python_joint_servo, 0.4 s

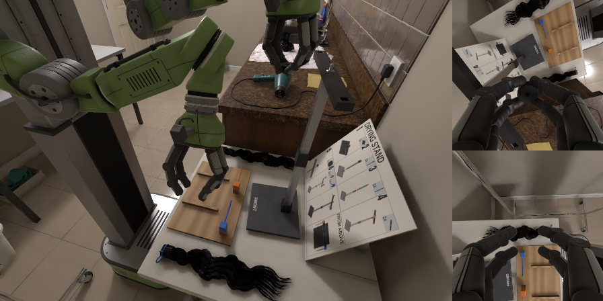R joints -11 -31 81 62 89 152 -64, 440 -237 321, 0 -42 -91, -100 0 0, 32, tips 18 -24 146, 18 24 147, -18 24 147, -18 -24 147. L joints -22 23 77 25 103 165 102, 571 7 492, 11 -1 -99, -91 40 -10, 4, tips 19 10 146, 18 -10 146, -18 -12 146, -18 13 146. Torso joints 825. Base. Camera 575 -477 650, -21 73 -65, 96 28 0
right.servo_j([-0.187, -0.540, 1.420, 1.080, 1.559, 2.651, -1.109])
right.gripper.move(0.032)
right.move_thumb(0.018, -0.024, 0.146)
right.move_index(0.018, 0.024, 0.147)
right.move_middle(-0.018, 0.024, 0.147)
right.move_ring(-0.018, -0.024, 0.147)
left.servo_j([-0.383, 0.404, 1.338, 0.429, 1.794, 2.884, 1.780])
left.gripper.move(0.004)
left.move_thumb(0.019, 0.010, 0.146)
left.move_index(0.018, -0.010, 0.146)
left.move_middle(-0.018, -0.012, 0.146)
left.move_ring(-0.018, 0.013, 0.146)
torso.move(0.825)
base.move(0.000, 0.000, 0.000)

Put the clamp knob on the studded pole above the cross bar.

right.move_index(0.018, 0.024, 0.146)
right.move_middle(-0.018, 0.024, 0.146)
right.move_ring(-0.018, -0.024, 0.146)
left.servo_j([-0.388, 0.558, 1.230, 0.397, 1.787, 2.882, 2.080])
left.gripper.move(0.000)
left.move_thumb(0.018, 0.007, 0.145)
left.move_index(0.018, -0.005, 0.144)
left.move_middle(-0.018, -0.005, 0.143)
left.move_ring(-0.018, 0.006, 0.144)
